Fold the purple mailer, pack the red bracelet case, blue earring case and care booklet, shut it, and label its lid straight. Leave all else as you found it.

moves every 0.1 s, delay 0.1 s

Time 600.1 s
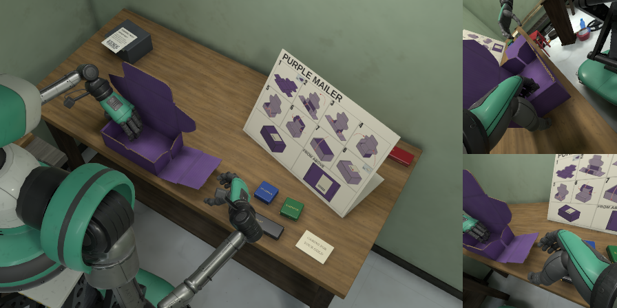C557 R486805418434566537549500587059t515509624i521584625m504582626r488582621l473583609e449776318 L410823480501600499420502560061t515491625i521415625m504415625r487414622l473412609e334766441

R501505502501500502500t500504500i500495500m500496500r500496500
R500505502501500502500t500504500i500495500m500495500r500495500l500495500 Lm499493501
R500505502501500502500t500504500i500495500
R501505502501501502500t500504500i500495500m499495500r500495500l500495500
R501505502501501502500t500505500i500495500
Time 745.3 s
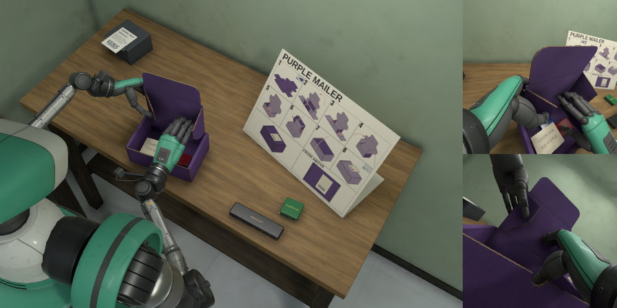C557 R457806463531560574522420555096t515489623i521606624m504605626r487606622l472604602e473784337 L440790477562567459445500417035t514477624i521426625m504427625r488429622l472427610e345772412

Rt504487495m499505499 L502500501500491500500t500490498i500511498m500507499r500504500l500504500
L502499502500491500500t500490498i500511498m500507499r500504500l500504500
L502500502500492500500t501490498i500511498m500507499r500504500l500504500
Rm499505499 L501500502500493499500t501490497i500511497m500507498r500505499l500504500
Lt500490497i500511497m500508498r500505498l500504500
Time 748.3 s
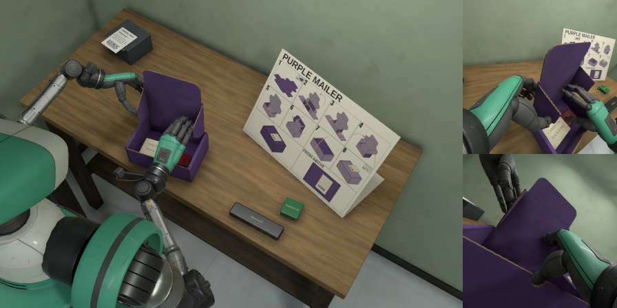C557 R457806463531560574523420555096t516489623i521606624m504610624r487606622l472604602e473784337 L431788481555569452434500425056t515488624i521415625m504419625r487419622l472416610e343767417

Rm500496501 L482462500509492512500t500495500i500505500m500504500r500504500
L484459498509491513500i500505500l500503500
Rt502492497 L485462498509492512500t500496500i500502500m500501500
L491476500506495508500t501484497i500508499m500504499
Rt502493497 L497492501t500497500i500502500m500501500
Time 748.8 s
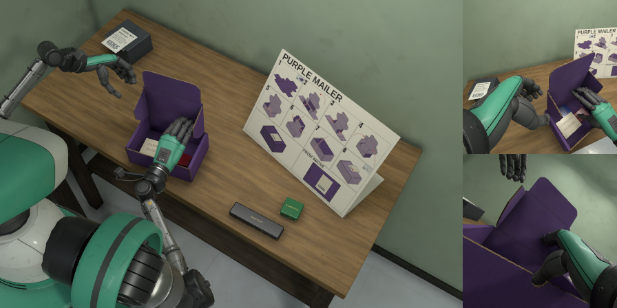C557 R457806463531559574523420555096t516489623i521606624m504606626r487606622l472604602e472784337 L420770482544585472446500416045t515483624i521422625m504423625r487423622l473420610e331762419

Lt499504501
hold
Rt502493497
Rt502494497 L500500500t500502500
L505489501t500499500i500501500m500501500r500502500l500502500
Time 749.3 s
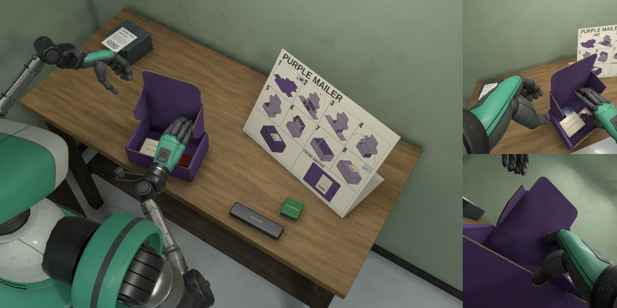C557 R457806463531560574523420555096t516489623i521606624m504606626r487606622l472604602e472784337 L419768482542587474447500415042t515482625i521424625m504424625r487423622l473421610e331761420

Rt502494497 L512470504500499501500
L522459504501497505500i500500501m500500501r500503500l500503500
L531462500503493510500t501491499i500504500m500502500
Rm500501500 L535474496504491513500t500497500i500502500r500502500l500500499
L535486494505490514500t501492499i500505499m500503499r500502500l500502500
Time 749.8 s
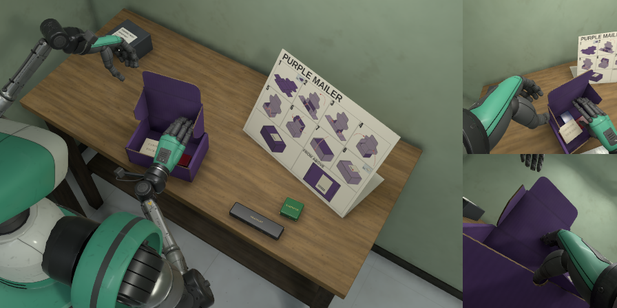C557 R457806463531559574523420555096t516490622i521606624m504606626r487606622l472604602e472784337 L427754483537590477452498413038t515479624i521426626m504425626r488426622l473424610e340754428

L530500494504492512500t501483496i500511498m500506499r500504500l500504500
L521513495502496509500t499500500i500503500m500504500r500503500
L514521496501499507500t500494499i500504500r500504500l500504500
L512523496501500506500t499507502i500498501l500501500
Rm501501499 L510519497500500504500t500498500i500502500m500501500r500505500l500505500
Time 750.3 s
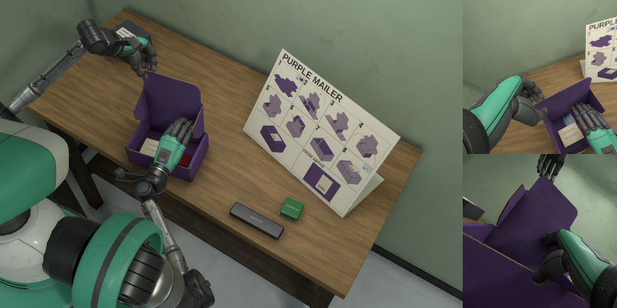C557 R457806463531559574523420555096t517491623i521606624m504606626r487606622l472604602e472784337 L440756481521597486462494408022t515469623i521433625m504431625r488431622l473428609e354748432

L505510498500500502500t500505501i500499500m500502500r500501500l500501500
Lr500499500
Ll500499500
Rm499500501 Lt500496500i500504500m500504500r500505500l500505500
Lt500496500i500504500
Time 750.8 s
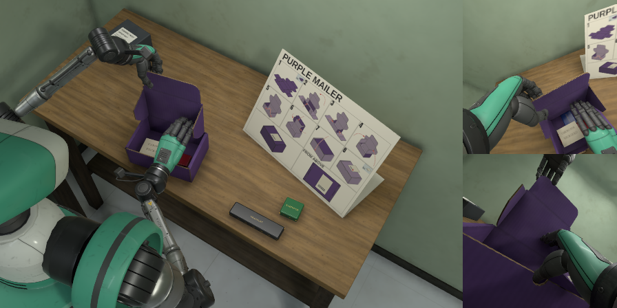C557 R457806463531559574523420555096t517491622i521606624m505607625r487606622l472604602e472784337 L443761480517598486463493407025t515473624i521433625m504433625r488432622l473430609e356749431

Rt501494498 Lt500496500i500504500m500504500r500506500l500505500
Lt500497500i500498500m500504500r500506500l500506500
Lt500497500m500504500r500501500l500506500
Lt500496500m500504500l500506500
Lt500496500m500505500l500506500
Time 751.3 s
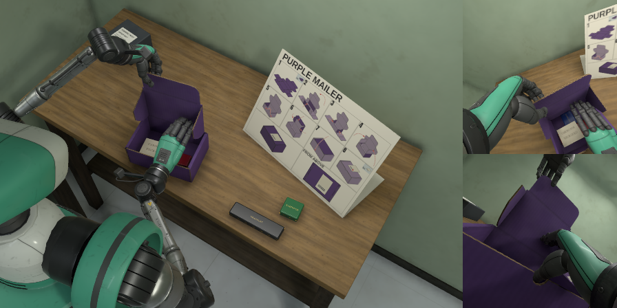C557 R457806463531559574523419554096t517491623i521606624m504606626r487606622l472604602e472784337 L443761479517598486463493408015t515467624i521435625m504439625r487440622l473439610e356749431

Lt500496500m500499500l500506500
Lt500496500
Lt500496500m500498500
Rt500494497m500500499 Lt499496500
Lt499496500
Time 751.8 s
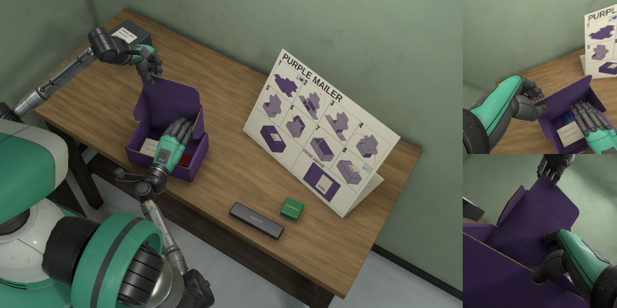C557 R457806463531559574523419554096t517490623i521606624m504606626r487606622l472604602e472784337 L443761479517598486463493408009t516461624i521434625m504439625r487439622l472446610e356749431

Lt500496498i500503499m500502499r500502499l500494500
Rm500501500 Lt502483493i499511498m500507498r500503499
R500503500 Lt504471484i499518494m501510496r500504498
Lt504475486i499514495m501510496r501504499
Rm500501501 Lt504472484i500513495m501511495r501505498
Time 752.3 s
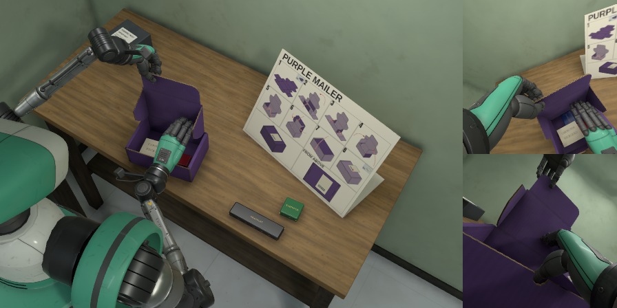C557 R457807463531559574523419555096t516491622i521606624m504606625r487606622l472604602e472784337 L443761480517598486463493408000t515453622i520440624m504440625r487440621l472441610e356749431

Lt505470481i500515494m500513494
Lt506466478i500517493m500514494r500506498
hold
Ll500501500
R500503500498500500500t499498501i500498501m500498500r500498500l500499501 L499500497501500499500i498518492m501514493
R500504500497500501500t499497500 L497500492503500499500
R500506500495500502500t499501501i500496501m500495500r500496500l500497502 L495501488505499498500
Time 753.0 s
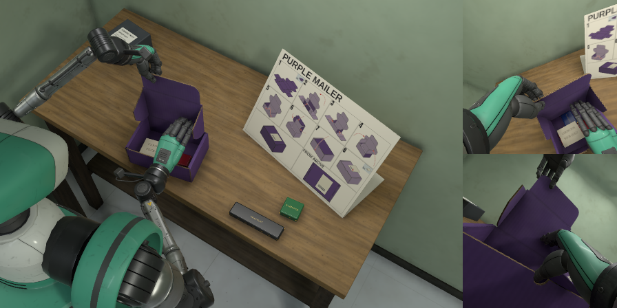C557 R457806463531559574523420555096t516491623i521605624m504606625r487606622l472604603e472784337 L442761479517598487462494408000t516452622i521441624m504441625r487441621l472441610e355749431

R501506501495500502500t500508502m500498500 L495502486506499498500
R502506501495500502500t500519503i500491503m500495501r500495500l500496502 L495502486505500498500
R502505501495500502500t501534500i500483503m500491500 L495502486505500498500
R500503500496500502500t502532498i499484503m500491500 L494503487505499498500e484506495
R499501499496500501500t502531492i499483501m500491500r500498500l500501500 L494503486505500498500
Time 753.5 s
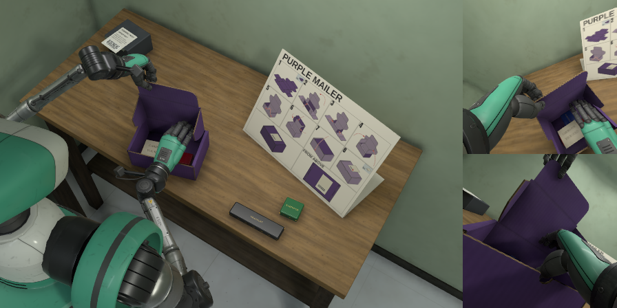C557 R457809463529567569526426562066t515515628i521593628m504598626r487599622l472597606e472784336 L440761473521598498462506408000t516452622i520440624m504441625r487443621l472442610e348755428

R500501499495500501500t499485498i500495497m500487500r500483500l500491503 L494504486505500498500
R500502500495500502500t498472500i501505496m500495499r500489500l500493503 L494506486505500498500
R500502500496500502500t499473501i501508497m500498499r500493499l500494502 L495507487505500498500t504467478
R500502500496500502500t500484500i500509499m500506500r500504500l500502499 L494508487505500498500
R499502500495500502500t500495500i500502500m500502500r500501500l501500500 L494509487505500498500
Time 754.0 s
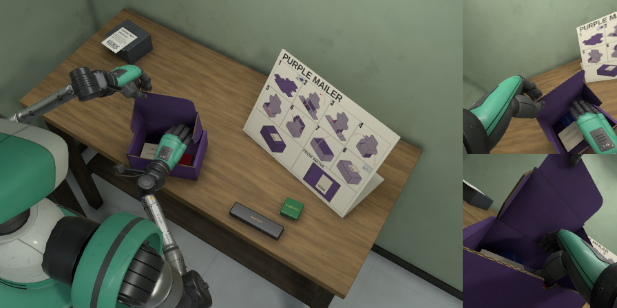C557 R457810462527573563528431567059t515511624i521585625m504586625r487587622l472590609e471784336 L437763466526596508463518409000t517452622i520440624m504442624r488444620l472442610e340758425

R499502500495500502500 L493509488505499498500
R500503500495500502500t500503500i500498500m500499500r500496500l500496501 L493510488505499498500
R500503500496500502500t500510499i500494500m500497500r500497500 L493511489505500498500t503468479i500520492
R500504500496500502500t501520498i500488500m500493500r500496500l500496500 L494512490505500499500
R500503501495500502500t502533492i500481498m500489498r500497500 L494513490504499499500
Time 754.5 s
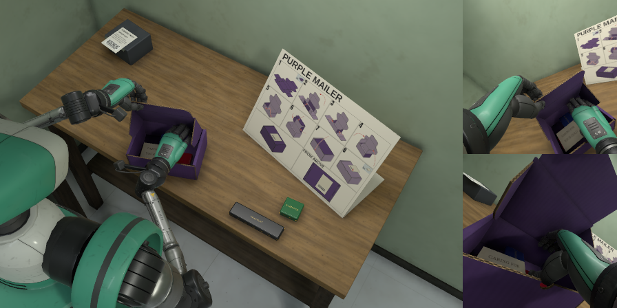C557 R457811461524579557531438573057t516513624i521585625m504586625r487586622l473587609e471784337 L435765459531593519464530412000t517452622i521440624m504442624r488444620l472442610e333762419

R500502501495500501500t501523494m500489498r500495500l500496500 L494514490504499498500
R500502501496500501500t498483503i500505501m500499501 L494514491505500498500
R500502501497500501500 L495513494
R499501501498500501500t499478504i500509501m500504501 L497510498501499501500
Rt500492500m500503500
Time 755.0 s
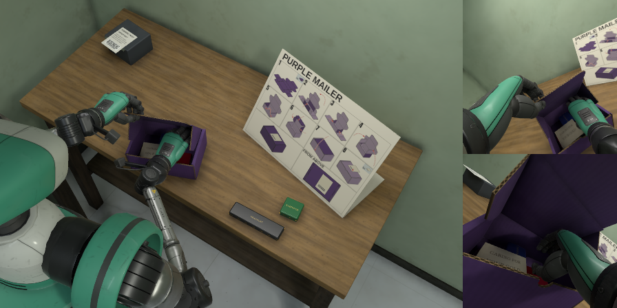C557 R457813461521583551532445577040t515522624i521577626m504577625r487580622l473582609e471784338 L432769453535589528465540415000t517453622i523440624m505442624r488444620l472442610e326765414

Rt500491500
Rt500491500m500504500 L499505503498500500500t501467478i497519491r501502500
Rt500490500
Rt500489500m500504500
R501494498497497501500t500488501m500505500 L499505502499499501500
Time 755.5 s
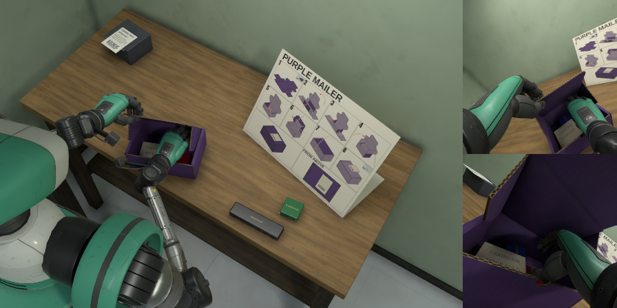C557 R456813461521584550532445577044t515519624i521579625m504578625r487580622l473582609e471784338 L432769453535589529465541416000t517453622i521440624m504442624r488444621l472442610e326765414

R500481494492493502500t500487501 L500505501499497501500
R499470489489489503500t499489501i500501500m500505500r500501500l500501500e530490501
R498465484487487504500t499494500m500506500 L501505499498497501500
R499471472488488504500t499497500i500501500 L501504498498496501500
R499477458490489503500t500503500i500498500m500502500r500501500 L502504497499496500500
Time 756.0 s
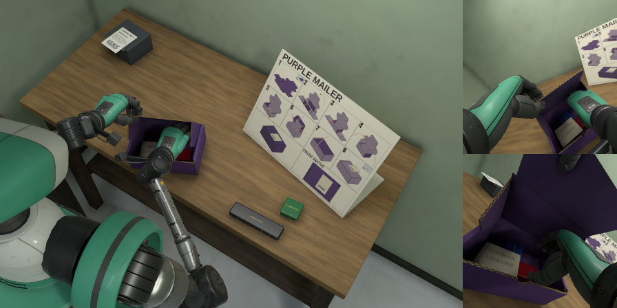C557 R456804456511591540523459588055t516509625i521580625m504579625r487581622l473583609e482780338 L432769453533589530468541414000t516453622i520440624m504441624r488444621l472442610e328766414

R501485448491491501500t500512499i500494500m500498500 L501504497499497501500e505501501
R503490445491492501500t500516498i500492499m500495499 L501504498499497501500t502467479r500505498
R512493452490495501500t500511498i500496499l500501500e531478468 L501503500499496500500
R527493461488498502500t500499500i500502500m500501500r500501500 L501503500499496500500
R539490475487502502500t499490501i500508501m500504501 L499505496500497500500
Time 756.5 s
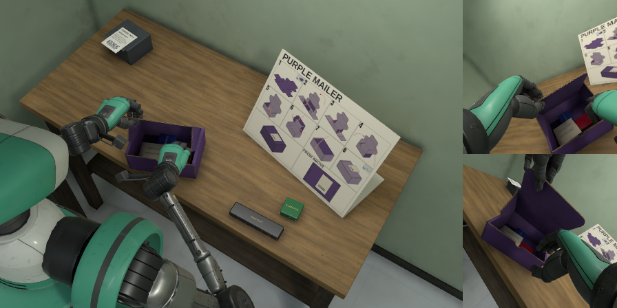C557 R457796430503597525510475596036t516524623i521573625m504578624r487581622l473584609e497772323 L433770451531589532473541413000t516453622i520440624m504441624r488443621l472442610e331767413

R541486489486505502500t499486501i500509501m500506501r500503500l500502500 L498510491504499499500
R531480504487507502500t500492500i500505500m500502500r501500500l499500500 L496514488507500498500
R515475518489508501500t500492500i500506500m500505500r500504500l500504500 L495516488507500497500
R503478520492507501500 L495517489507500497500
R499488512 L495518490507500498500
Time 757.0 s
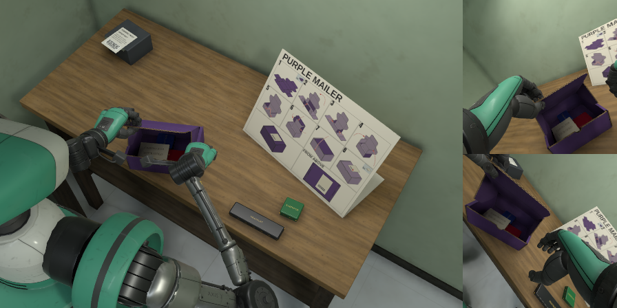C557 R473787426500600503519497598057t515511624i521583625m504583625r488584622l472586610e506764327 L432774446533585540476549416000t516453622i520441623m504441624r488443621l472442610e327769409

L496519490507500498500
L496519490507500498500
L496519491507501498500e488500492
L496520493507501497500
L495520495507502497500
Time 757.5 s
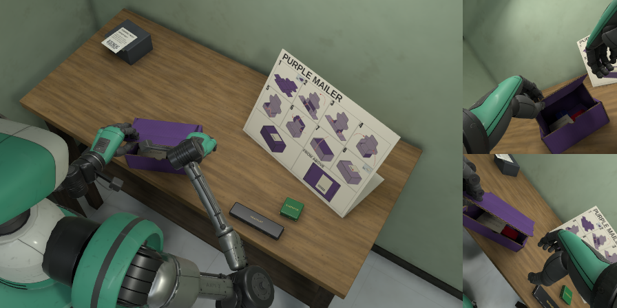C557 R473784428500600500522500598064t515507624i521586626m504586625r487586622l473589609e505765333 L430782441537577552477562425000t515454623i520441623m504441624r488443621l472442610e321771403

L495520496507502497500
L496520496507502497500
L496520496507502497500t502466478i500517493
L496520497506502497500
L496521499506502497500
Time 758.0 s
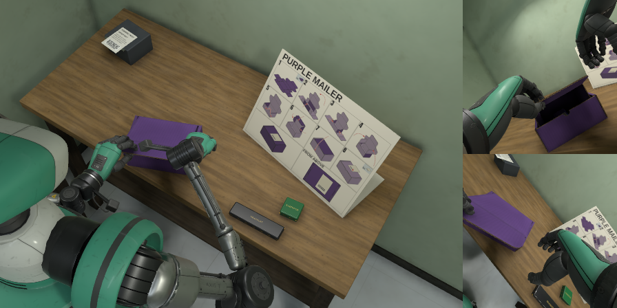C557 R473784429500600500522500598064t515507624i521586626m504586625r487586622l473589609e505765333 L428791438543566561478573436000t515454623i521442623m504441624r488442621l472442610e317771399

L497521499507502497500
L497521499507502497500i498515493r501504499
L498521500506503497500e502501501
L498522500506503497500e503501502
L498517501505502497500
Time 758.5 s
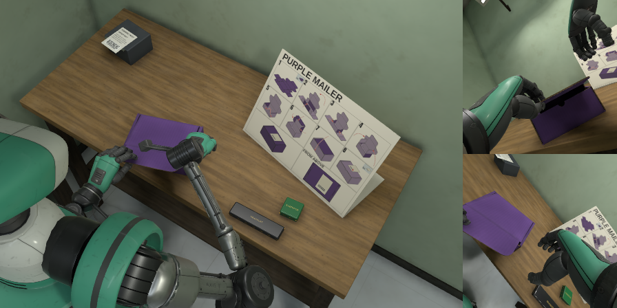C557 R473784429500600500522500598064t515507624i521586626m504586625r487586622l473589609e505765333 L426800437548555568479583448000t515455623i522442623m504441624r488442621l472442610e316772397

hold
hold
hold
R486505511498501502500t500497500i500503500m500502500r500503500l500502499
R472510523496502505500
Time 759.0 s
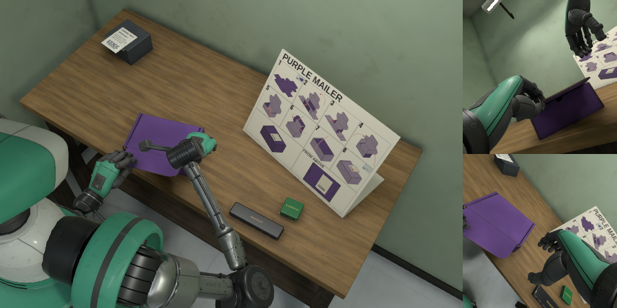C557 R473784429500600500522500598064t515507624i521586626m504586625r487586622l473589609e505765333 L426804437550550570480586453000t515455623i522442623m505441625r488441621l472442610e317772397

R465511529496502506500t500496500i500504500m500504500r500504500l500504499 Lt503465477r500505498
R466511528496502506500i500502500
R467511525497502505500t500496500i500503500m500504500r500504500l499506498 L500501500
R470512521498502504500
R475513514t500497500i500503500m500503500l499504499
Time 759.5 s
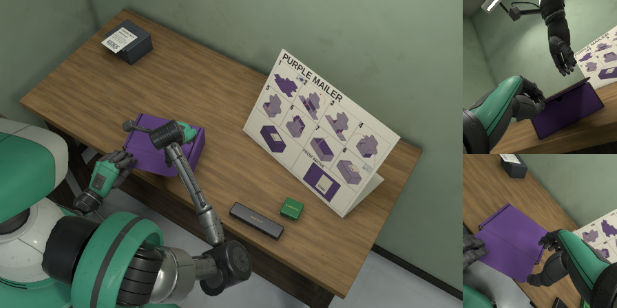C557 R456790442490599493525510596073t515503624i521591626m504591625r487592622l473592608e492770351 L426804437550550570480586453000t515455623i522442623m505441625r488441621l472442610e317772397

R480514508501501501500r500502500
R484515503502501500500
R485515501503500500500t500499500i500501500m500501500l500502499
R486514501503500500500
R486513501503500500500
